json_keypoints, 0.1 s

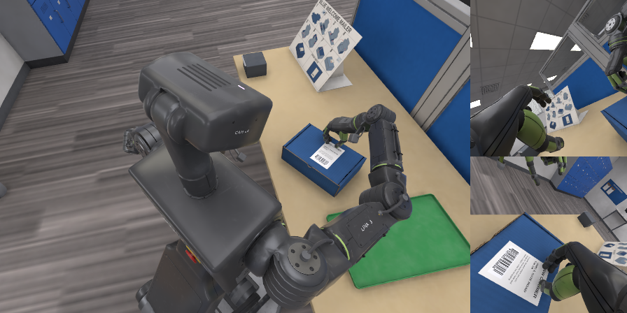R 577 -16 880, 1 -1 -100, 0 100 -1, 20, tips 15 29 124, 23 64 125, 6 64 125, -10 40 66, -21 39 60. L 430 218 959, 85 -1 -53, -53 0 -85, 70, tips 15 -4 125, 24 -89 125, 6 -89 126, -10 -40 66, -21 -39 59. Base. Camera -77 -240 1664, 36 46 -81, 72 -69 -7
{"right": {"points": [576.5, -15.1, 999.9, 577.5, -36.4, 880.2, 577.4, 3.5, 879.7], "thumb": [15.2, 29.3, 124.4], "index": [23.4, 64.1, 125.2], "middle": [6.4, 64.0, 125.0], "ring": [-10.0, 40.1, 65.7], "little": [-21.0, 39.2, 60.0]}, "left": {"points": [328.0, 219.3, 1023.3, 405.7, 217.7, 921.5, 453.4, 217.6, 997.4], "thumb": [15.2, -4.2, 124.7], "index": [23.7, -88.9, 125.3], "middle": [6.3, -88.9, 125.6], "ring": [-9.8, -40.3, 66.1], "little": [-21.0, -39.4, 59.2]}, "base": [0.0, 0.0, 0.000]}

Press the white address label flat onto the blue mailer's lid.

{"right": {"points": [576.1, -16.3, 994.1, 576.8, -38.1, 874.4, 576.7, 2.3, 873.8], "thumb": [14.8, 28.8, 124.2], "index": [23.3, 64.2, 125.2], "middle": [6.8, 64.5, 125.2], "ring": [-10.1, 40.2, 65.5], "little": [-21.1, 39.3, 59.8]}, "left": {"points": [328.4, 219.1, 1023.0, 406.1, 217.7, 921.2, 453.7, 217.4, 996.9], "thumb": [15.3, -4.3, 124.7], "index": [23.6, -89.6, 125.9], "middle": [6.3, -89.1, 125.7], "ring": [-9.8, -40.3, 66.3], "little": [-21.5, -39.3, 58.5]}}
